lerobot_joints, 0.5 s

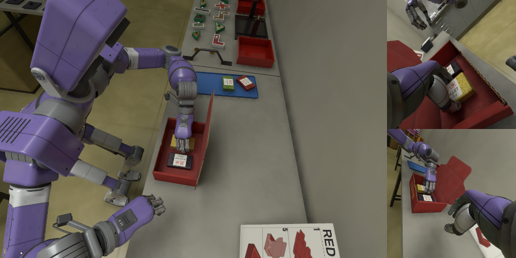R joints 42 58 30 129 101 -86 -15, 403 -264 950, 17 22 -96, 60 75 27, 25, tips 15 27 125, 21 67 125, 4 67 125, -13 67 121. L joints 96 48 -63 123 83 -65 -22, 438 46 817, 12 -3 -99, -4 100 -3, 56, tips 15 -11 124, 21 -82 125, 4 -82 125, -13 -81 122. Torso joints 280. Base. Camera 515 -350 1528, -5 55 -83, 98 18 6
{"right_j1.pos": 41.6, "right_j2.pos": 58.5, "right_j3.pos": 30.3, "right_j4.pos": 129.2, "right_j5.pos": 101.3, "right_j6.pos": -86.4, "right_j7.pos": -14.7, "right_grip.pos": 26, "right_thumb_x.pos": 14.6, "right_thumb_y.pos": 26.8, "right_thumb_z.pos": 124.6, "right_index_x.pos": 21.1, "right_index_y.pos": 66.7, "right_index_z.pos": 125.1, "right_middle_x.pos": 4.1, "right_middle_y.pos": 66.8, "right_middle_z.pos": 125.3, "right_ring_x.pos": -12.7, "right_ring_y.pos": 67.2, "right_ring_z.pos": 121.4, "left_j1.pos": 96.2, "left_j2.pos": 48.1, "left_j3.pos": -62.9, "left_j4.pos": 122.9, "left_j5.pos": 83.4, "left_j6.pos": -65.1, "left_j7.pos": -22.4, "left_grip.pos": 58, "left_thumb_x.pos": 15.4, "left_thumb_y.pos": -11.0, "left_thumb_z.pos": 124.4, "left_index_x.pos": 21.3, "left_index_y.pos": -81.6, "left_index_z.pos": 125.1, "left_middle_x.pos": 4.0, "left_middle_y.pos": -81.8, "left_middle_z.pos": 125.2, "left_ring_x.pos": -12.6, "left_ring_y.pos": -80.8, "left_ring_z.pos": 121.6, "t1.pos": 280.1, "forward.pos": 0.0, "left.pos": 0.0, "turn_left.pos": 0.0}

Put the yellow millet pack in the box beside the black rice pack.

{"right_j1.pos": 41.5, "right_j2.pos": 58.5, "right_j3.pos": 30.4, "right_j4.pos": 129.2, "right_j5.pos": 101.3, "right_j6.pos": -86.4, "right_j7.pos": -14.7, "right_grip.pos": 26, "right_thumb_x.pos": 14.7, "right_thumb_y.pos": 26.5, "right_thumb_z.pos": 124.6, "right_index_x.pos": 21.1, "right_index_y.pos": 66.9, "right_index_z.pos": 125.2, "right_middle_x.pos": 4.1, "right_middle_y.pos": 67.0, "right_middle_z.pos": 125.4, "right_ring_x.pos": -12.7, "right_ring_y.pos": 67.1, "right_ring_z.pos": 121.4, "left_j1.pos": 95.2, "left_j2.pos": 48.2, "left_j3.pos": -63.3, "left_j4.pos": 122.7, "left_j5.pos": 82.4, "left_j6.pos": -64.3, "left_j7.pos": -22.9, "left_grip.pos": 65, "left_thumb_x.pos": 15.5, "left_thumb_y.pos": -7.4, "left_thumb_z.pos": 124.4, "left_index_x.pos": 21.2, "left_index_y.pos": -85.2, "left_index_z.pos": 125.2, "left_middle_x.pos": 4.0, "left_middle_y.pos": -85.2, "left_middle_z.pos": 125.3, "left_ring_x.pos": -12.6, "left_ring_y.pos": -84.4, "left_ring_z.pos": 121.6, "t1.pos": 280.2, "forward.pos": 0.0, "left.pos": 0.0, "turn_left.pos": 0.0}
